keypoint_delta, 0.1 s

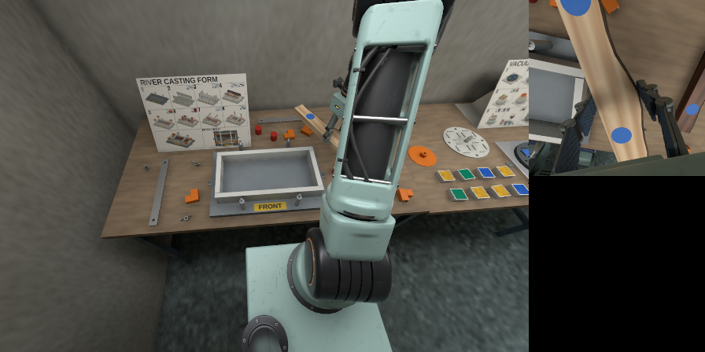R 269 565 540, 1 100 0, 85 -1 53, 68. Base. Head -5 58. Camera 1552, 0 85 53, 100 0 0

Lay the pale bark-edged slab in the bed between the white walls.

R449499470518499488478501508
